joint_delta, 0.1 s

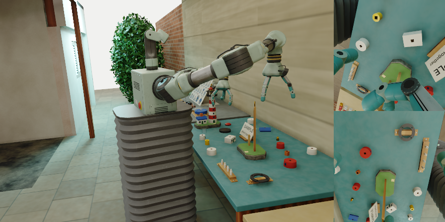R joints 129 57 -114 90 -113 124 25, 475 -400 388, 0 0 -100, -78 63 0, 142, tips 0 -82 147, 71 41 147, -71 41 147. L joints 86 31 -75 88 -116 119 69, 499 109 254, -21 -25 -95, 62 72 -32, 79, tips 0 -26 106, 51 -29 147, -51 -29 147. Torso joints 416. Base. Camera -346 -1420 643, 29 93 -23, 95 -31 -7

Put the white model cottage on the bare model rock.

R499500500501500499501500 L395524583544447440698499t500500498i500500500m500500500
